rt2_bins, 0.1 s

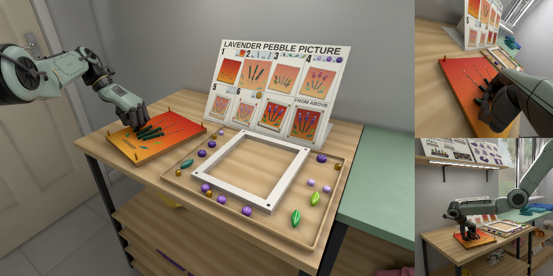R 605 142 28, 1 0 -100, 6 -100 0, 0, tips 22 48 127, 26 62 128, 8 52 85, -13 49 76. Base. Camera 50 -395 416, 77 37 -52, 40 -91 -6

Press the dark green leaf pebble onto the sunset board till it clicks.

0 128 128 128 128 128 128 254 128 128 128 128 128 128 128 128 128 128 128 128 128 128 128
